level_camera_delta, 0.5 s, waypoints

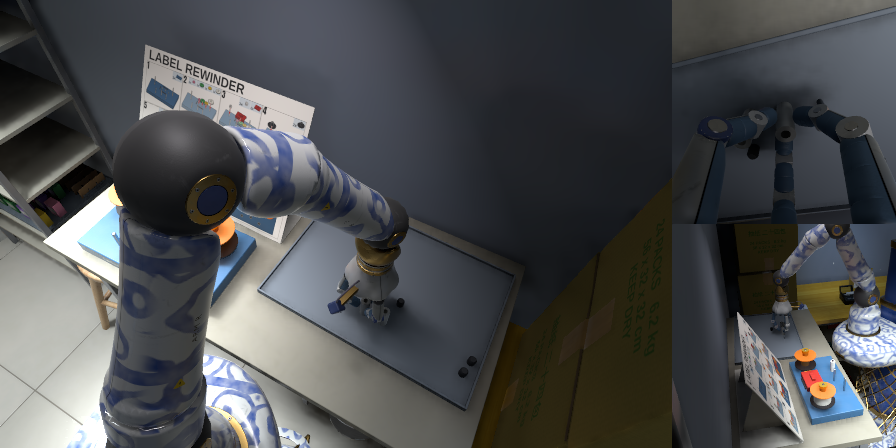R 85 715 363, 1 100 1, -29 0 96, 17, tips 0 -16 147, 16 9 146, -14 8 147. Camera 756, 3 79 61, 100 -4 0

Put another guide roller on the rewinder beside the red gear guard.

R500500500500500500483t500514494i484491491m518490490
